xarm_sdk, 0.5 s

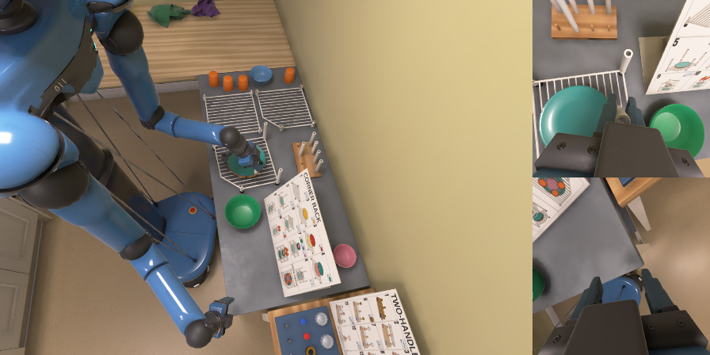R 410 -417 900, 27 27 -92, -4 -96 -29, 64. L 475 136 963, 50 0 -86, 0 -100 0, 18. Base. Camera 467 -425 1997, 4 44 -90, 100 6 7
right.set_servo_cartesian([409.9, -417.5, 900.4, -162.4, -14.3, -7.0])
right.set_gripper_position(579)
left.set_servo_cartesian([475.3, 135.6, 963.1, -179.7, -30.2, -0.1])
left.set_gripper_position(164)
base.move(0.0, 0.0, 0.0)

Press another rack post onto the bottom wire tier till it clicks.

right.set_servo_cartesian([409.9, -417.3, 900.4, -162.4, -14.3, -7.0])
left.set_servo_cartesian([419.2, 83.3, 943.3, -180.0, -30.1, -0.1])
left.set_gripper_position(1)
